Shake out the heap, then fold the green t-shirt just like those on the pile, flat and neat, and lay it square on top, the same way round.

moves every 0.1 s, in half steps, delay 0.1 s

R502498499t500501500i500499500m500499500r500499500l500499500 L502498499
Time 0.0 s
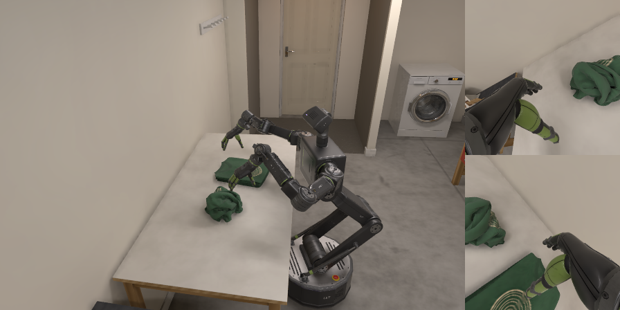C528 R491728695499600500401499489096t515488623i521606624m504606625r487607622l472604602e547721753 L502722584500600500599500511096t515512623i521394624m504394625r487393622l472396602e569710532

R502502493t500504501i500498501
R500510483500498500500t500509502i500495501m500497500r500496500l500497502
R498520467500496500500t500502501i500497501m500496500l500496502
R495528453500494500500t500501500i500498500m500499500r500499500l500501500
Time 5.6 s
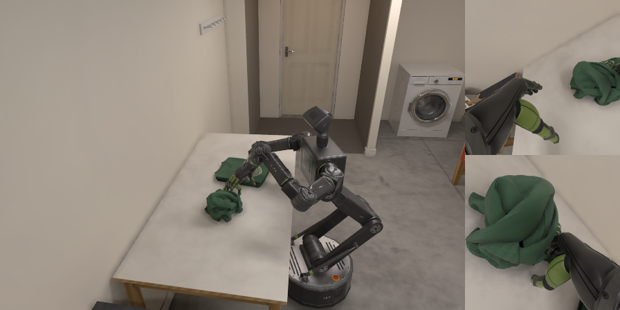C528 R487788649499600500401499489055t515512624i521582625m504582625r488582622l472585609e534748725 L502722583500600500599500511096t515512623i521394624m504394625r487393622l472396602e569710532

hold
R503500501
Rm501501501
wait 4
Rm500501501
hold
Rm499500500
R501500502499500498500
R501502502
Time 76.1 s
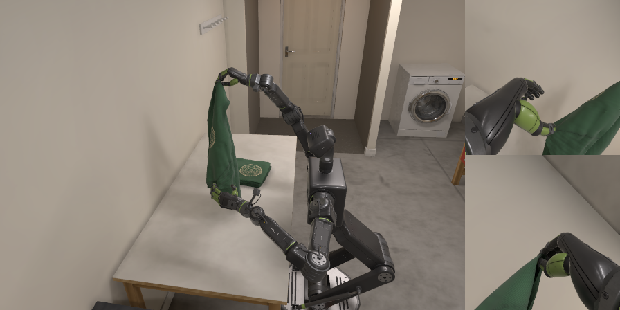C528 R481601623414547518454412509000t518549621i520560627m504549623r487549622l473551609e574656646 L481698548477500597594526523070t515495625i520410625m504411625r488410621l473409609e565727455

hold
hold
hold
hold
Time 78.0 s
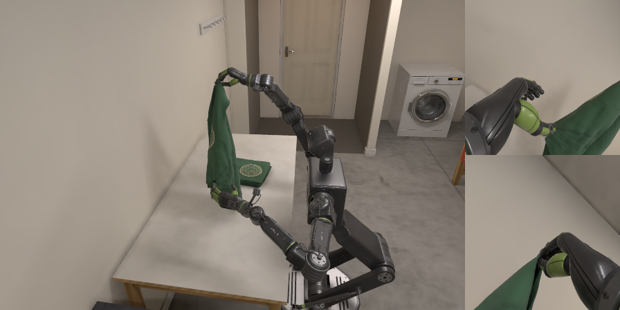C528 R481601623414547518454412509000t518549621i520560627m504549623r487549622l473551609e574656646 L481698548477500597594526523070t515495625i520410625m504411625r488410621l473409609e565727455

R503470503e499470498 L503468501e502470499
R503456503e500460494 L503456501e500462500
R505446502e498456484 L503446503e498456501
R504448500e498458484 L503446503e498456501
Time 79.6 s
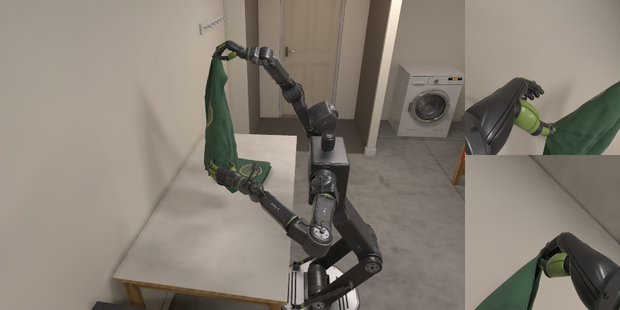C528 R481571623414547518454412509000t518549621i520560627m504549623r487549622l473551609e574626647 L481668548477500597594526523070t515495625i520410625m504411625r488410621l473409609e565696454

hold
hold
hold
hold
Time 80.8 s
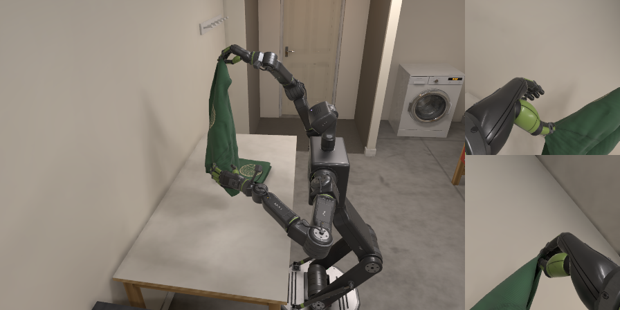C528 R487578629417548529455412516000t518549621i520560627m504549623r487549622l473551609e578625653 L483674551472500596593524527066t515492625i521412625m504412625r488411621l472410609e565697454

R535546534499532496500 L520538524500492496500t500501500i500499500m500501500
R530544527499532496500 L518538525500492496500t500494500i500503500m500502500r500502500l500502501
R524544523499532496500 L516538524501492497500t500501500i500499500m501500500
R521544520499532496500 L516538524501492497500t500494500i500504500m500502500
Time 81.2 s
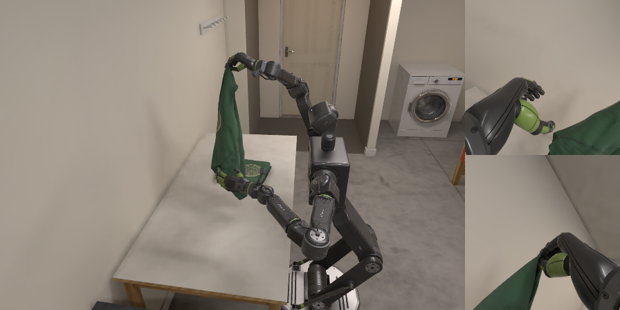C528 R494589636427550547458413528000t518549621i520560627m504549623r487549622l473551609e582624658 L487683556466500594592521533061t515490625i521413626m504413625r488413621l472411609e564700455

R515542516497532497500 L516538524500492496500t500501500i499500500m500500501
R511540511497530497500 L514536525500492496500t500495499i500503500m500502500r500502500l500502500
R507542506499524496500 L510536526501492497500t499503500m500502500
R501540502497518497500 L508534527501492497500t499501500i501500500m500501500e471550524
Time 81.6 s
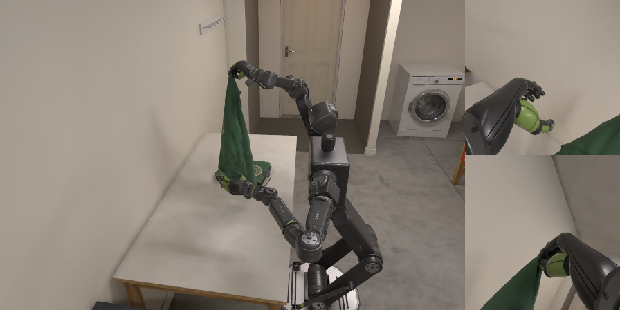C528 R497599639441553561464415538000t518549621i520560627m504549623r487549622l473551609e581624654 L489692561460500592590518539057t516487624i521415626m504414626r488415621l472414610e559705457

R496540500496510495500 L509534529501492497500t500503500i500501500m500502500e473558525
R490540497493504494500 L508534527501492497500t500500499i499500500m500501500r500501500l500501500e477558528
R485540495494502496500 L507532525501490497500t500495500i500503500m500502500e479564534
R480538488494502496500 L507532525501490497500t500499500m500502500r500502500l500501500e485570538
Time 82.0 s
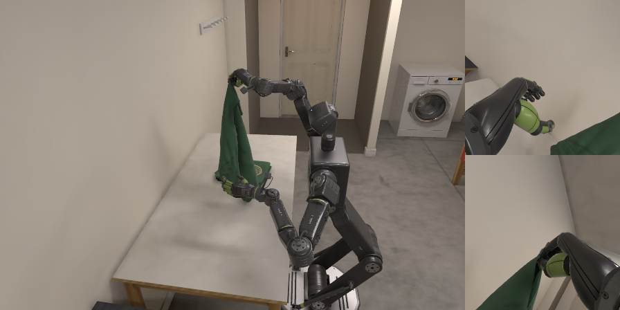C528 R495608639447557563464418544000t518549621i520560627m504549623r487549622l473551609e578625653 L490700566454500589588516545058t515489624i521416626m504416625r488416621l472415610e553717463

R473538485494502496500 L506532528503492497500t500494500i500503500e488572541
R467538481494500496500 L506532526503492497500t499500500i500500499r499502500l500501500e494572545
R462538478494500496500 L504532526501492497500t500501500i500501500m500501500e499574548
R456536476494502496500 L504532528501490497500t500501500l500502500e502570551
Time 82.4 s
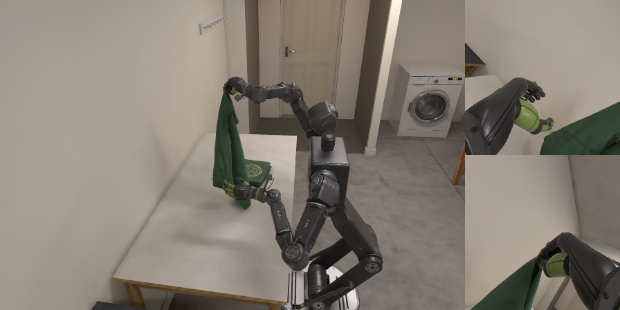C528 R488617634449561561461421547000t518549621i520560627m504549623r487549622l473551609e572627649 L490707571448500586585513551052t515485624i521419625m504418626r487418621l472416610e551732472

R451536472496502495500 L504530528501490497500t500501500i500501500m500502500r500501500e502558549
R447534467496500495500 L504528526501492497500t500499500m500501500r500501500e502546544
R448532466495500498500e448540454 L503528525501492497500t500495500i500503500m500502500e500538539
R453526467495500498500e445548457 L503522520501494497500t500499500i500501500m500501500r500501500
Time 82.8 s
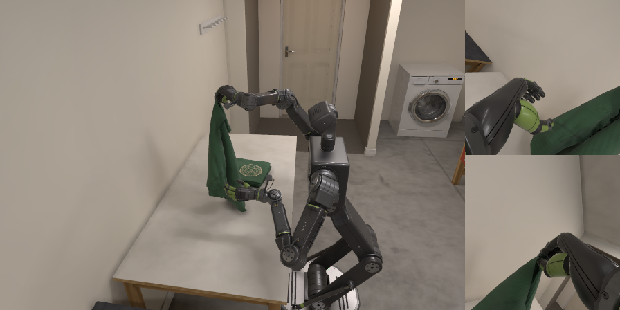C528 R476626628452565559459424550000t518549621i520560627m504549623r487549622l473551609e563632640 L490715577443500582581510557051t515486624i521420625m504419626r487419621l472418610e551745482

R465520475e456542463 L502516516501496497500t500501500
R476512483497500499500e470532471 L502510512502496499500
R492504495 L505502509
L504498505
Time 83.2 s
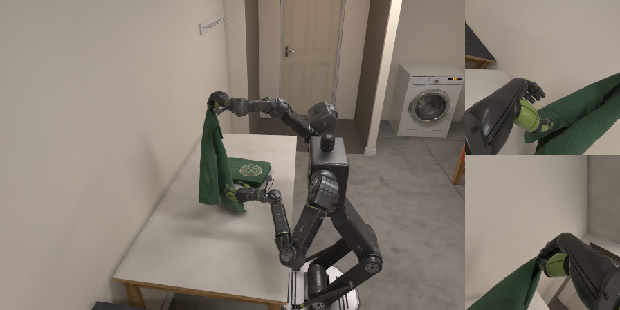C528 R468630622454567558458426552000t518549621i520560627m504549623r487549622l473551609e554641632 L490718579440500580580508560050t515485624i521421625m504420626r487420622l472418610e551750488

hold
hold
R503498501
hold
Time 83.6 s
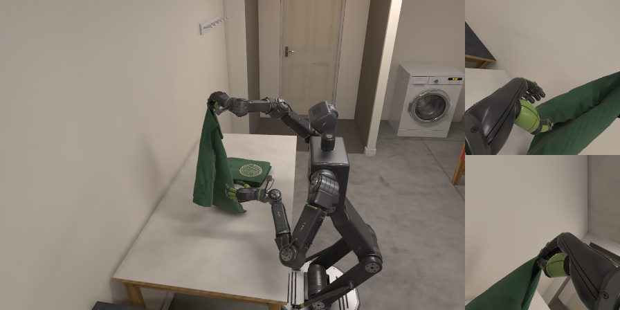C528 R468630622453567558458426552000t518549621i520560627m504549623r487549622l473551609e554641632 L490718580440500580580508560050t515486624i521421625m504420626r487420622l472418610e551751489

hold
hold
hold
hold
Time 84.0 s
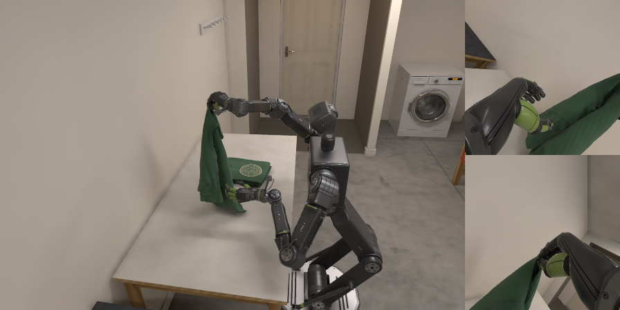C528 R468630622453567558458426552000t518549621i520560627m504549623r487549622l473551609e554641632 L490718580440500580580508560050t515486624i521421625m504420626r487420622l472418610e551751489

hold
hold
hold
hold
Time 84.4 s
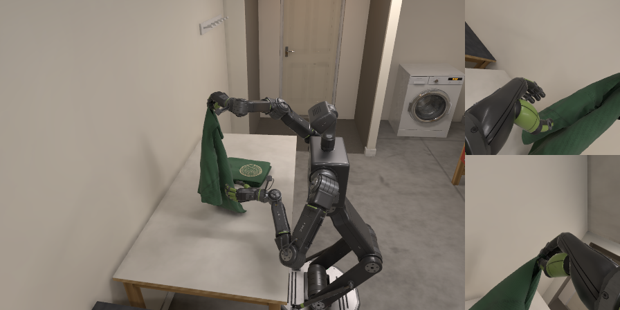C528 R468630622453567558458426552000t518549621i520560627m504549623r487549622l473551609e554641632 L490718580440500580580508560050t515486624i521421625m504420626r487420622l472418610e551751489

hold
hold
hold
hold
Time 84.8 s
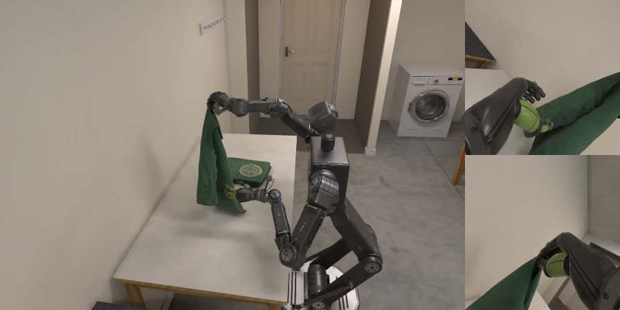C528 R468630622453567558458426552000t518549621i520560627m504549623r487549622l473551609e554641632 L490718580440500580580508560050t515486624i521421625m504420626r487420622l472418610e551751489

hold
hold
hold
hold
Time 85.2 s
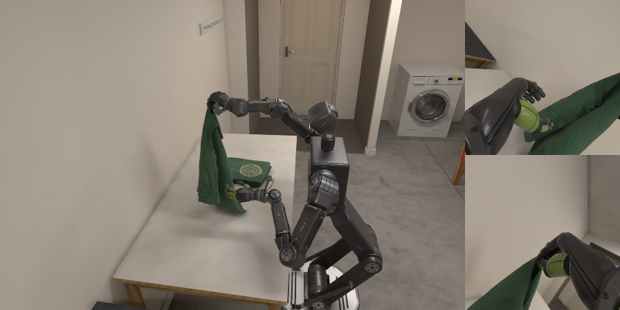C528 R468630622453567558458426552000t518549621i520560627m504549623r487549622l473551609e554641632 L490718580440500580580508560050t515486624i521421625m504420626r487420622l472418610e551751489

hold
hold
hold
hold
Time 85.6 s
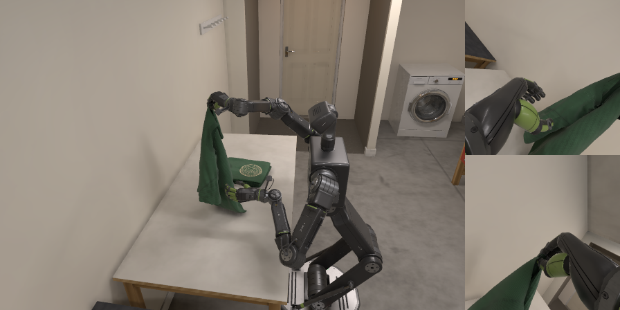C528 R468630622453567558458426552000t518549621i520560627m504549623r487549622l473551609e554641632 L490718580440500580580508560050t515486624i521421625m504420626r487420622l472418610e551751489

hold
hold
hold
hold
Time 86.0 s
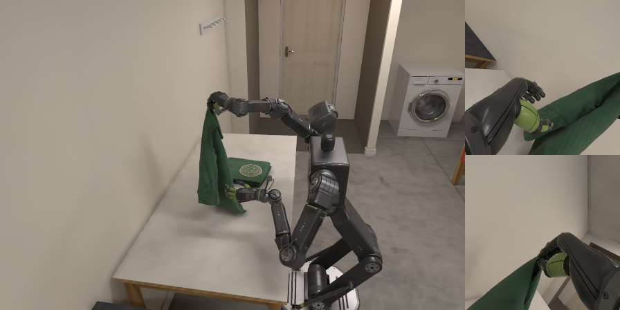C528 R468630622453567558458426552000t518549621i520560627m504549623r487549622l473551609e554641632 L490718580440500580580508560050t515486624i521421625m504420626r487420622l472418610e551751489

hold
hold
hold
hold
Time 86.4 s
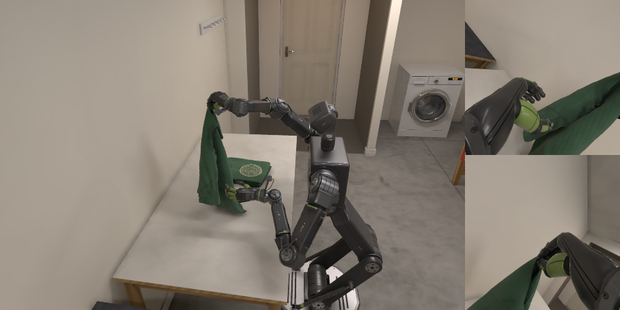C528 R468630622453567558458426552000t518549621i520560627m504549623r487549622l473551609e554641632 L490718580440500580580508560050t515486624i521421625m504420626r487420622l472418610e551751489

hold
hold
hold
hold
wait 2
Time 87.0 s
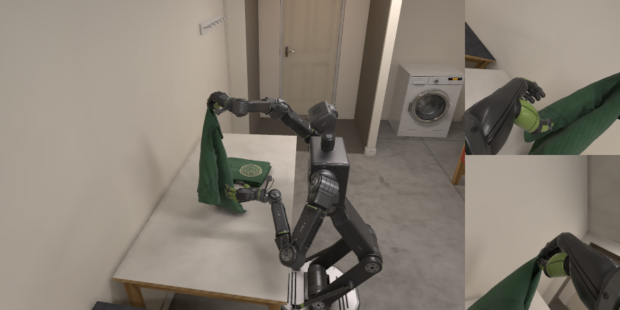C528 R468630622453567558458426552000t518549621i520560627m504549623r487549622l473551609e554641632 L490718580440500580580508560050t515486624i521421625m504420626r487420622l472418610e551751489

hold
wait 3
L498502507500496500500
L495506515500492500500t500501500i500499500m500499500r500499500l500499499
L490510523499490498500
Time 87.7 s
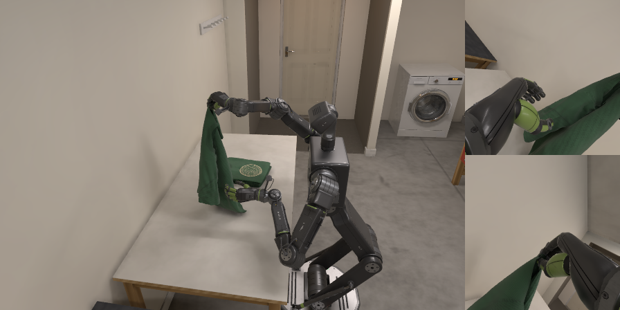C528 R468630622453567558458426552000t518549621i520560627m504549623r487549622l473551609e554641632 L489719580438500579578508562050t515486624i521421625m504420626r487420622l472418610e551751490

L486514529501486497500t500503500i500498500m500498500r500498500l500498500
L480520536502482499500
L479522540502480499500t500503500i500497500m500498500r500498500l500498500
L478522543501478497500i500498500e490524581
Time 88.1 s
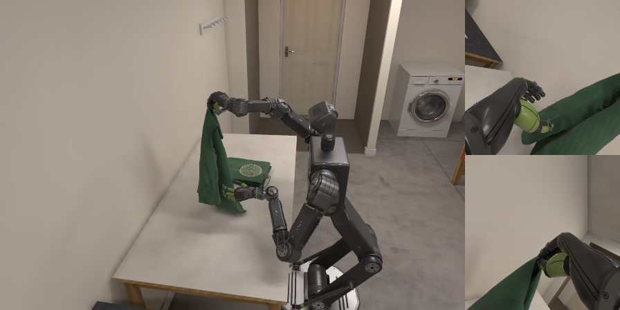C528 R468630622453567558458426552000t518549621i520560627m504549623r487549622l473551609e554641632 L485723587430500571571507570054t515488624i521419625m504418626r487418621l472415609e550757502

L478522543503478497500t500502500i500498500m500498500r500498500l500498500e490516579
L480520538504480499500
L484516532502484499500i500499500m500498500r500498500
L488512524500488500500
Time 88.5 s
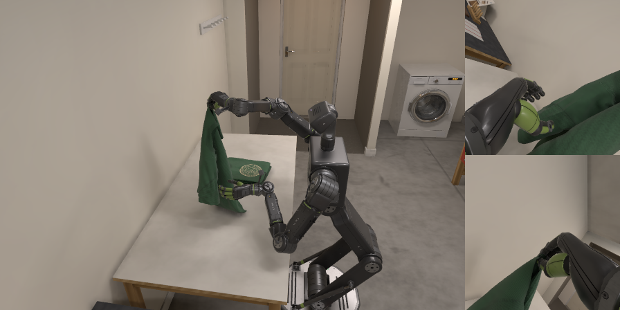C528 R468630622453567558458426552000t518549621i520560627m504549623r487549622l473551609e554641632 L479728595419500559559504580058t514490624i521417625m504416626r487416621l472413609e548761519

L494506517500492500500
L499502509
L501500502499498498500
L502498499
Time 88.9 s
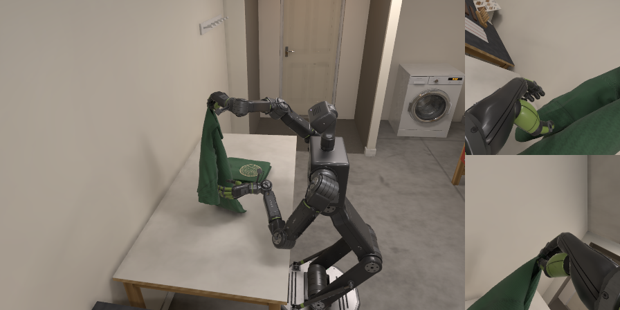C528 R468630622453567558458426552000t518549621i520560627m504549623r487549622l473551609e554641632 L478730598417500555555504583059t514490624i521416625m504415625r487415621l472413609e548762526

L503498501500500500500
hold
hold
R504490505501500502500 L504490500
R505482509503500503500 L509480501500502500500
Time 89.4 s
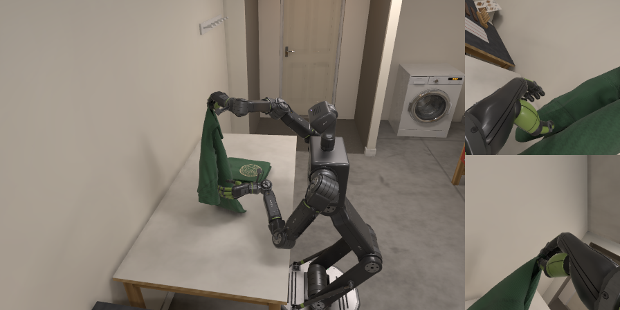C528 R468630622453567558458426552000t518549621i520560627m504549623r487549622l473551609e554641632 L478730598416501555555504584059t514490624i521416625m504415625r487415621l472413609e548762526

R509472512503498503500 L513468501
R510464515504498505500 L516460502499502503500e484492504
R512458519504498505500 L519452504499504503500e481488505
R512454521507496506500 L521448505498506501500
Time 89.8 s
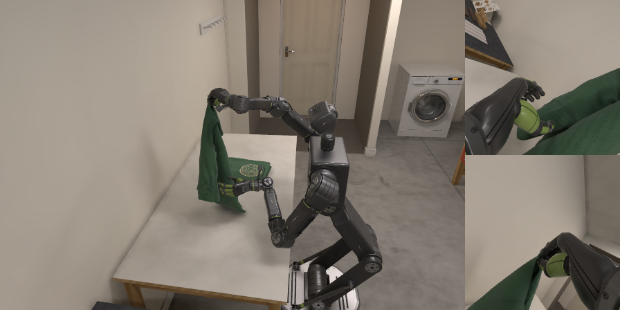C528 R469625625451564559459423550000t518549621i520560627m504549623r487549622l473551609e555640633 L480724598417500556556504583059t514490624i521416625m504415625r487415621l472413609e546761527

R512452521507496506500 L523444504
R511452522507496506500 L523446504499504503500
R511450522507496506500 L523446504499504503500e480486516
R512452521507496506500 L520444503499504503500e477482518
